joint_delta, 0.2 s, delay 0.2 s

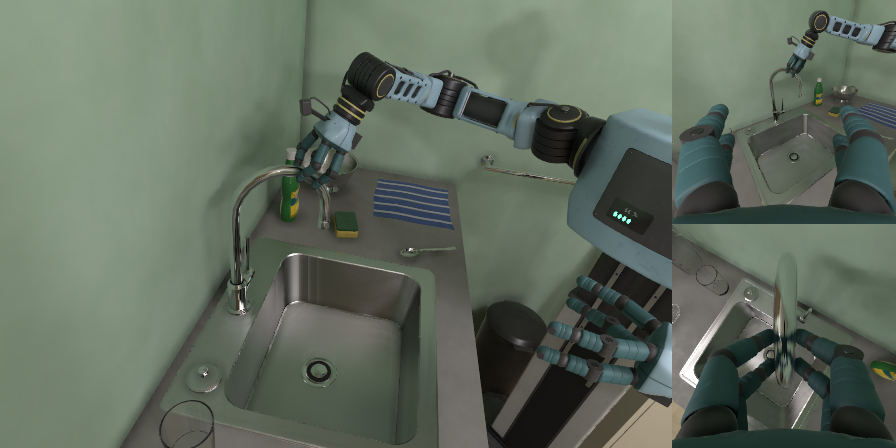R joints 70 84 -54 102 77 -77 121, 531 -462 505, 52 -7 -85, -23 -97 -5, 16, tips 18 -15 130, 19 17 131, -19 17 131, -19 -15 130. L joints 16 26 -10 122 -86 62 -136, 452 32 539, 24 -97 -7, -97 -23 -9, 112, tips 19 66 131, 19 -66 131, -19 -66 131, -19 66 131. Torso joints 814. Camera 917 133 891, -51 -64 -57, -82 56 10

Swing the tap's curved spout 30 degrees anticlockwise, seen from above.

R514518516518518474500507t500496500i500505500m500505500r500495500 L498501501502501500500500
